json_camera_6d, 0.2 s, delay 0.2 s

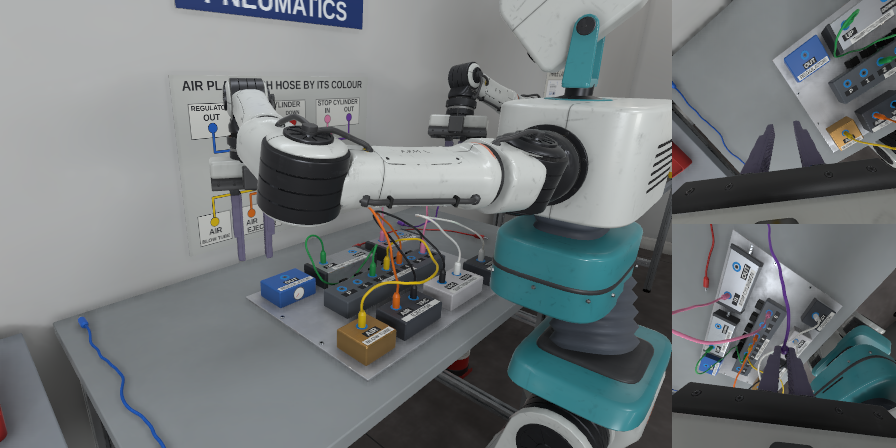R 269 -87 987, -12 99 4, 91 13 -39, 13. L -143 48 740, -1 95 33, 96 -8 28, 36. Base. Camera 462, 1 -94 -33
{"right": {"position": [0.269, -0.087, 0.987], "rotation": [0.391, 0.010, 0.920, 0.912, 0.130, -0.389], "gripper": 0.013}, "left": {"position": [-0.143, 0.048, 0.740], "rotation": [-0.290, -0.315, 0.904, 0.957, -0.085, 0.278], "gripper": 0.036}, "base": [0.000, 0.000, 0.000]}

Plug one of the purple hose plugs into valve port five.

{"right": {"position": [0.229, -0.079, 0.990], "rotation": [0.626, -0.090, 0.774, 0.773, 0.205, -0.601], "gripper": 0.000}, "left": {"position": [-0.143, 0.048, 0.740], "rotation": [-0.290, -0.316, 0.903, 0.957, -0.086, 0.277], "gripper": 0.036}, "base": [0.000, 0.000, 0.000]}
